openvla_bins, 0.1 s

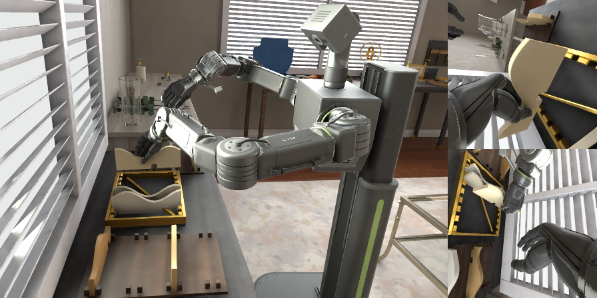R -176 -147 1200, -51 61 60, -59 26 -76, 26, tips 13 20 105, 18 59 106, 4 58 105, -10 59 103, -23 61 92. L -251 33 1086, -58 79 20, 14 33 -93, 8, tips 12 -25 105, 17 -45 106, 3 -46 106, -11 -44 103, -23 -42 92. Base. Camera 1331, 6 -93 -36

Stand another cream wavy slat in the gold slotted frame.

129 127 132 127 128 128 82 128 128 128 128 128 128 128 128 128 128 128 128 128 128 128 129 126 131 127 128 128 0 128 128 128 128 128 128 128 128 128 128 128 128 128 128 128 132 141 126
